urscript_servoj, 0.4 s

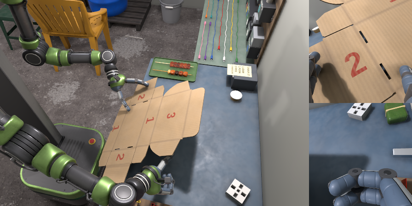R joints 15 34 55 65 -79 46, 774 -241 850, 65 26 -72, 17 -97 -20, 63, tips 0 -102 127, 12 -22 97, -12 -22 97. L joints 13 -15 103 59 -76 2, 522 156 809, 89 -30 -35, -43 -82 -37, 126, tips 0 76 145, 12 -74 147, -12 -75 147. Torso joints 594. Base. Camera 797 -524 1684, -16 59 -79, 97 22 -4
servoj([0.2540, 0.5850, 0.9584, 1.1310, -1.3869, 0.7958]) # right
rq_move(127) # right
set_thumb([0.000, -0.102, 0.127]) # right
set_index([0.012, -0.022, 0.097]) # right
set_middle([-0.012, -0.022, 0.097]) # right
servoj([0.2218, -0.2572, 1.7910, 1.0325, -1.3260, 0.0362]) # left
rq_move(0) # left
set_thumb([0.000, 0.076, 0.145]) # left
set_index([0.012, -0.074, 0.147]) # left
set_middle([-0.012, -0.075, 0.147]) # left
set_torso([0.594])
set_base([0.000, 0.000, 0.0000])

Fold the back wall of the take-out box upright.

servoj([0.2428, 0.6712, 0.7370, 1.2197, -1.4201, 0.6896]) # right
set_thumb([0.000, -0.103, 0.127]) # right
set_index([0.012, -0.022, 0.098]) # right
set_middle([-0.012, -0.022, 0.098]) # right
servoj([0.2977, -0.1498, 1.6158, 1.1622, -1.4992, 0.0268]) # left
set_thumb([0.000, 0.074, 0.146]) # left
set_middle([-0.012, -0.073, 0.147]) # left
